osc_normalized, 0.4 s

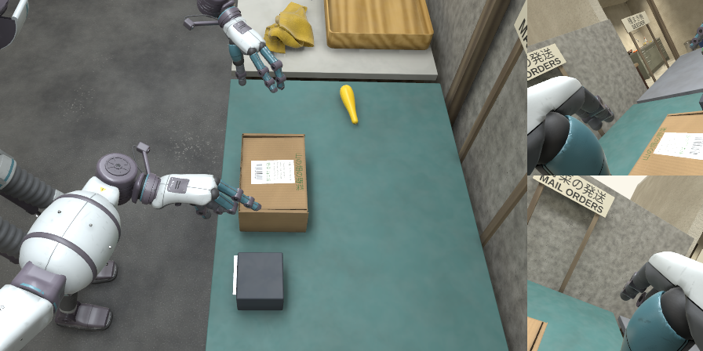R 664 -209 227, 58 2 -81, 80 -19 57, 85, tips 21 -14 152, 22 129 153, 9 54 93. L 717 176 243, 28 -39 -88, -63 62 -48, 119, tips 21 14 152, 30 -130 153, 5 -130 154. Base. Camera 750 -792 1168, -1 58 -81, 100 2 0

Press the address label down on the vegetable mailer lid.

done
